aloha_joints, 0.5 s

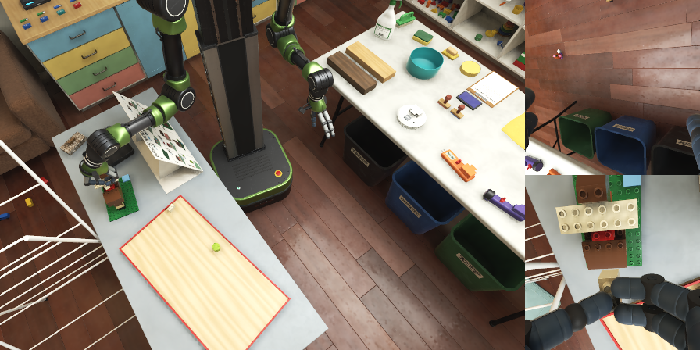R joints 58 5 104 -22 -68 -150, 299 -656 987, 1 -9 -100, -5 99 -9, 0, tips 0 -9 130, 12 8 131, -12 8 131. L joints 3 -24 126 0 -109 0, 369 235 953, 55 3 -84, -83 -5 -55, 126, tips 0 75 145, 12 -74 147, -12 -73 147. Torso joints 759. Base. Camera 1073 -267 2107, -45 14 -88, 37 93 -3
[0.054, -0.417, 2.201, 0.001, -1.901, 0.000, 1.00, 0.000, 0.075, 0.145, 0.012, -0.074, 0.147, -0.012, -0.073, 0.147, 1.015, 0.079, 1.815, -0.377, -1.193, -2.623, 0.00, 0.000, -0.009, 0.130, 0.012, 0.008, 0.131, -0.012, 0.008, 0.131, 0.759, 0.000, 0.000, 0.000]

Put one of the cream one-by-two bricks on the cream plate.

[0.054, -0.416, 2.201, 0.001, -1.901, 0.001, 1.00, 0.000, 0.075, 0.145, 0.012, -0.074, 0.147, -0.012, -0.073, 0.147, 1.200, 0.133, 1.652, -0.267, -1.027, -2.773, 0.00, 0.000, 0.005, 0.119, 0.012, -0.003, 0.124, -0.012, -0.003, 0.124, 0.759, 0.000, 0.000, 0.000]
